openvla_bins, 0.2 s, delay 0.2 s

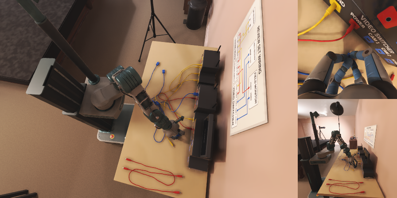R 188 232 1012, 48 45 75, -30 89 -35, 16, tips 0 -11 156, 24 0 157, 0 25 167, 8 0 142. Base. Camera 1064, -10 -37 -92

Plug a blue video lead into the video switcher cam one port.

128 128 128 128 128 128 0 128 130 127 128 128 128 128 128 128 128 128 128 128 128 128
